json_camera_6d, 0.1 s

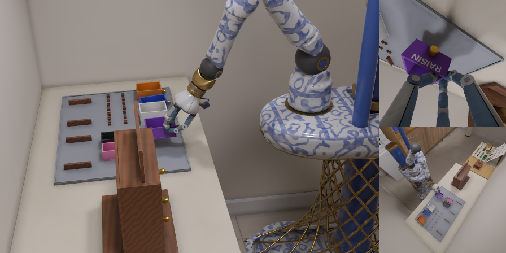R -67 5 1933, -54 76 35, 14 49 -86, 0, tips 0 -10 146, 5 4 146, -5 4 145. Base. Camera 1871, -3 -86 -50
{"arm": {"position": [-0.067, 0.005, 1.933], "rotation": [0.829, 0.418, 0.373, 0.137, 0.495, -0.858], "gripper": 0.000, "thumb": [0.000, -0.010, 0.146], "index": [0.005, 0.004, 0.146], "middle": [-0.005, 0.004, 0.145]}, "base": [0.000, 0.000, 0.000]}

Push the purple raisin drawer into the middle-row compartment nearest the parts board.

{"arm": {"position": [-0.052, 0.020, 1.876], "rotation": [0.829, 0.417, 0.373, 0.138, 0.494, -0.859], "gripper": 0.022, "thumb": [0.000, 0.012, 0.133], "index": [-0.020, -0.012, 0.124], "middle": [0.019, -0.011, 0.125]}, "base": [0.000, 0.000, 0.000]}
